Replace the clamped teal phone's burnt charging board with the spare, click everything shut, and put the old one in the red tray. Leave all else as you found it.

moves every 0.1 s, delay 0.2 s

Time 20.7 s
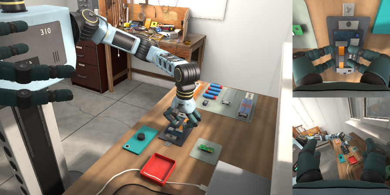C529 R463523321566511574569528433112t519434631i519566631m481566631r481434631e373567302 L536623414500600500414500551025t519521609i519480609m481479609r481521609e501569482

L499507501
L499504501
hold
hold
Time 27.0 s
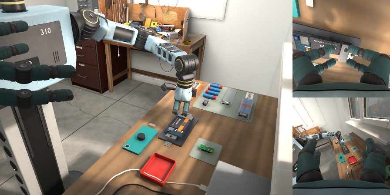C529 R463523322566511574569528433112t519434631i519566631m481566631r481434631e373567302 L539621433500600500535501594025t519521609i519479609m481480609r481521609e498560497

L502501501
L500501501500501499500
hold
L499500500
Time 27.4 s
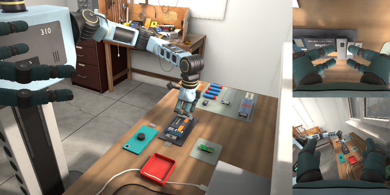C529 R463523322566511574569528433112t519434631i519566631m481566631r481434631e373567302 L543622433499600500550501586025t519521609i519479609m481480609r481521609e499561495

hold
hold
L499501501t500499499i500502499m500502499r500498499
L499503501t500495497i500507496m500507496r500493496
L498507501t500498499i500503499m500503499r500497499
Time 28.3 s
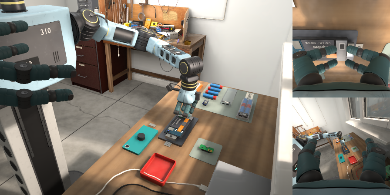C529 R463523322566511574569528433112t519434631i519566631m481566631r481434631e373567302 L543625433500600500551500586015t519517607i519485606m481485606r481515606e498561495

L499501501
hold
hold
Lt500495500i500505500m500505500r500495500
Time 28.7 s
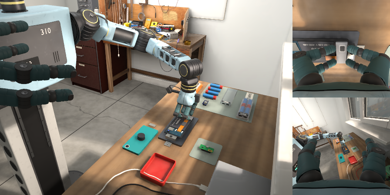C529 R463523322566511574569528433112t519434631i519566631m481566631r481434631e373567302 L543626433500600500551500586022t519519609i519481609m481481609r481518609e498562495

hold
Lt500495500r500495500
Lt500495500i500505500m500505500r500495500
Lt500497498i500503498m500504498r500496498
Lt500492494i500512491m500512491r500488491
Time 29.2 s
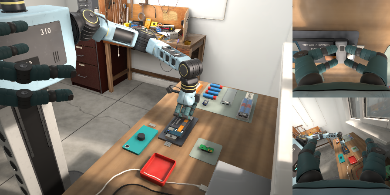C529 R463523322566511574569528433112t519434631i519566631m481566631r481434631e373567302 L543626433500600500551500586014t519515609i519485609m481485609r481515609e498562495

Lt500487488i500519482m500519482r500481482
Lt500485487i500521480m500521480r500479480
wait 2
L499495500e503496498
L499486500
L499480500
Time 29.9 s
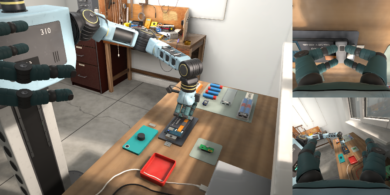C529 R463523322566511574569528433112t519434631i519566631m481566631r481434631e373567302 L543626433500600500551500586013t519514609i519485609m481485609r481514610e498562495

L498481501
L493489504
L485494508
L473499516
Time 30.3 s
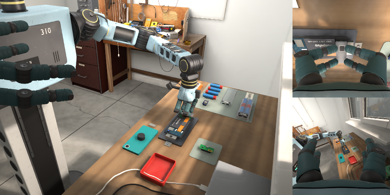C529 R463523322566511574569528433112t519434631i519566631m481566631r481434631e373567302 L542621433500600500551500586013t519514609i519485609m481485610r481514609e498559496

L460503524
L454509527
L455516525
L465521519
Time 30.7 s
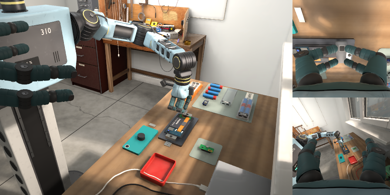C529 R464523321566511574569528434112t519434631i519566631m481566631r481434631e373567302 L535620438501600500551500586013t519514609i519485609m481485610r481514609e495555503

L478523512
L489520507
L495515503
L498509501
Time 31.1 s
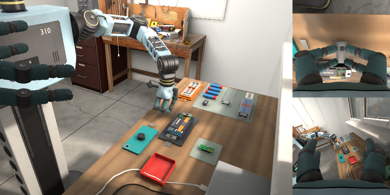C529 R463523322566511574569528434112t519434631i519566631m481566631r481434631e373567302 L522627445501600500551500586013t519514609i519485609m481485610r481514609e490549511

hold
hold
hold
Lt500489491i500517486m500517486r500483486
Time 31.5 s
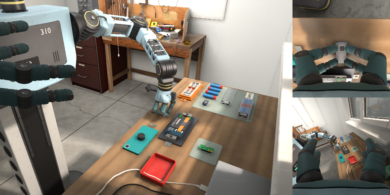C529 R463523322566511574569528433112t519434631i519566631m481566631r481434631e373567302 L522631445500600500551500586013t519514609i519485609m481485610r481514610e490550511

Lt500496497i500507496m500507496r500493496
Lt500501500i500499500m500499500r500501500
Lt500503500i500496500m500496500r500504500
Lt500505500i500495500m500495500r500505500
Li500496500
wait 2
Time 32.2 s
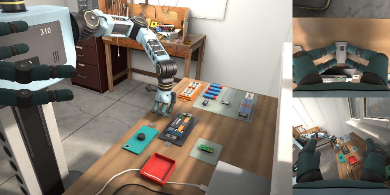C529 R463523322566511574569528433112t519434631i519566631m481566631r481434631e373567302 L522631445500600500551500586020t519518609i519482609m481482610r481518610e490551511

hold
L499494501
L499488500
L501478498
L504473494500500499500
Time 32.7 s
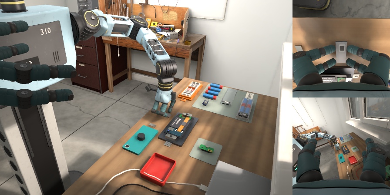C529 R463523322566511574569528433112t519434631i519566631m481566631r481434631e373567302 L522629445500600500551500586023t519519609i519481609m481480610r481519610e490550511

L512476484499500497500
L521483473499500495500
L531492460499500495500
L538497451
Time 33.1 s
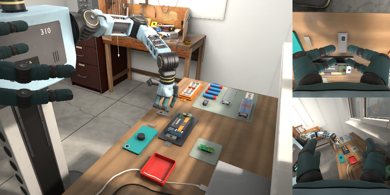C529 R463523322566511574569528433112t519434631i519566631m481566631r481434631e373567302 L525621441503600499551499586023t519520609i519481609m481480610r481519610e491551509

L539500449500500500500e526532445
L536502453501500503500
L527502464501500504500
L518502476501500503500
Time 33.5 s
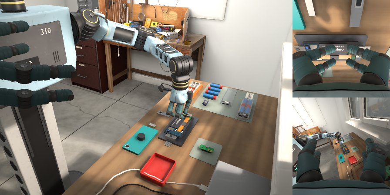C529 R464523321566511574569528433112t519434631i519566631m481566631r481434631e373567302 L539621424503600499550499586023t519520609i519481609m481480610r481519610e500562492

L509501488
L503502495500500500500
hold
hold
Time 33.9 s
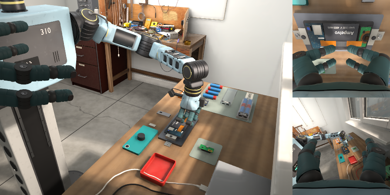C529 R463523321566511574569528433112t519434631i519566631m481566631r481434631e373567302 L543622418500600500550500586023t519520609i519481609m481480610r481519610e502564483

hold
L500500501
hold
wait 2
L499501501
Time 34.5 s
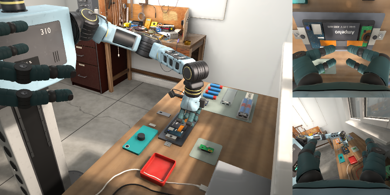C529 R463523322566511574569528433112t519434631i519566631m481566631r481434631e373567302 L543622417500600500551500586023t519520609i519481609m481480610r481519610e503565482

L499503501
L499507502
L499509501
L499509501
L499506501
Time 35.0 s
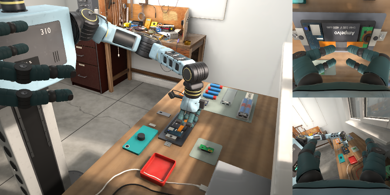C529 R463523321566511574569528434112t519434631i519566631m481566631r481434631e373567302 L543624418500600500551500586023t519520609i519481609m481480610r481519610e502565483

L499503501
hold
hold
Lt500495500i500505500m500506500r500494500
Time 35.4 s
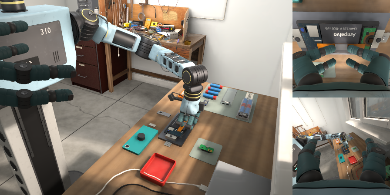C529 R463523321566511574569528433112t519434631i519566631m481566631r481434631e373567302 L543626418500600500551500586022t519519609i519481609m481480610r481519610e502566482

L499500500
L499501500t500495500i500505500
Lt500495500i500505500m500505500r500495500
Lt500497498i500504497m500504497r500496497
Lt500492494i500512491m500511491r500489491
Lt500487489i500519484m500516485r500484485
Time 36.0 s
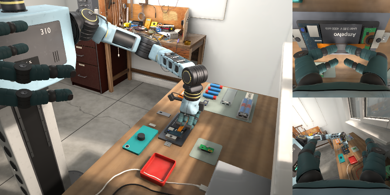C529 R463523322566511574569528433112t519434631i519566631m481566631r481434631e373567302 L543626418500600500550500586015t519515610i519484610m481486610r481513610e502566482

Lt500486488i500520482m500515486r500485486
Lt500485488i500521482m500511492r500489492
L499501500500500500500
L499499500
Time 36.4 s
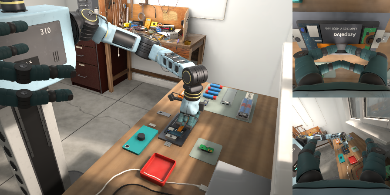C529 R463523322566511574569528434112t519434631i519566631m481566631r481434631e373567302 L543626418500600500551500586015t519515609i519485609m481495603r481505603e502566482

L499491500
L499482501
L500479501
L501485501
L508493501
L518497502t500486490i500522480
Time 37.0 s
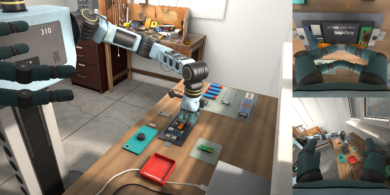C529 R463523322566511574569528434112t519434631i519566631m481566631r481434631e373567302 L543621418500600500551500586015t519515609i519484610m481495604r481505604e503564483

L530503503
L539508504i500523478
L538516504
L532520504
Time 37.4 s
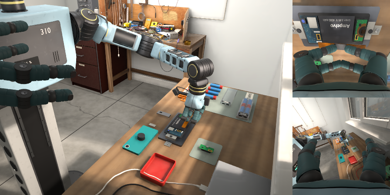C529 R463523321566511574569528433112t519434631i519566631m481566631r481434631e373567302 L549620418499600500551500586014t519514608i519483611m481495604r481505604e504564480

L521522503t500487492m500510492r500490492
L511520502
L503516502
L500511502
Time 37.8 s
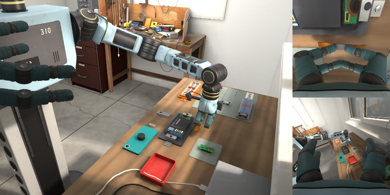C529 R463523321566511574569528433112t519434631i519566631m481566631r481434631e373567302 L561627419499600500551501586014t519514608i519483611m481495604r481505604e505565471

Lt500488492i500522479m500509493r500491493
Li500521480m500508493r500492493
Li500520482m500508494r500492494
L499500500t500488491r500493494
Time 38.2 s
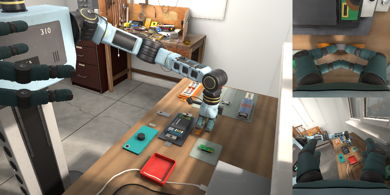C529 R463523322566511574569528433112t519434631i519566631m481566631r481434631e373567302 L562631419499600500551500586015t519515610i519484610m481495604r481505604e505566470

Li500519483m500507494
Lt500491494i500515488m500505496r500495496
Lt500497499i500506497m500502499r500498499
Lt500501500i500499500m500499500r500501500
Lt500504500i500496500m500497500r500503500
Lt500506500i500494500m500495500r500505500
Lt500506500m500491502r500510502
Li500496500m500491503r500510503
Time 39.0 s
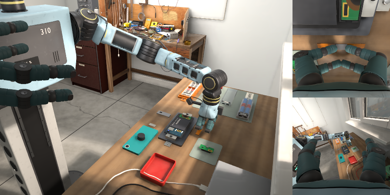C529 R463523321566511574569528434112t519434631i519566631m481566631r481434631e373567302 L562631419500600500551500586016t519516610i519484610m481493605r481507605e505566470

Lt500502499i500497499m500492503r500508503
L500499501
L500494501t500500499i500500499
L499487501t500498500i500503500m500498501
